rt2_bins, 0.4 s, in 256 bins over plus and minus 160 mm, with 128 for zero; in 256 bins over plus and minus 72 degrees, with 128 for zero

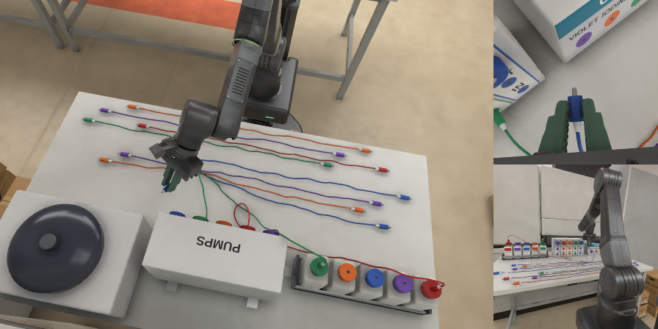R 633 -167 134, 43 -29 -85, -55 -84 0, 14. Base. Camera 967 61 972, -46 -4 -89, -20 98 6

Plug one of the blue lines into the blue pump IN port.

0 147 160 87 128 127 169 255 128 128 128
